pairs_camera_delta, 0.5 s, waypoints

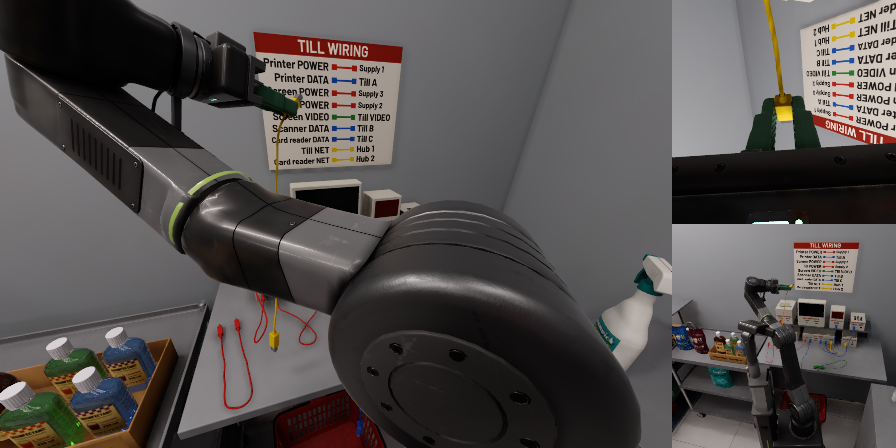R -81 -186 356, 63 -7 78, -76 -27 59, 15. Base. Head 60 24. Camera 1426, 0 -91 -41

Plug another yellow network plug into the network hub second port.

position x=+1 y=-11 z=-5 rotation rx=+0.4 ry=+0.8 rz=+0.0 grip=-15 | base forward=+0 left=+0 turn_left=+0.0 | head pan=-0.1 tilt=+0.1
